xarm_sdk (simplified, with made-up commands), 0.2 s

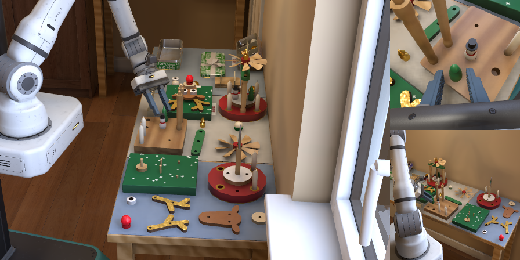R 404 258 60, 55 -46 -70, -64 -77 0, 33. Camera 940 -1465 1052, -21 84 -51, 97 25 2
arm.set_servo_cartesian([403.6, 258.4, 59.5, -179.9, -45.7, -40.1])
arm.set_gripper_position(253)

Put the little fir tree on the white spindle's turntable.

arm.set_servo_cartesian([410.8, 251.7, 47.3, -179.9, -45.7, -40.1])
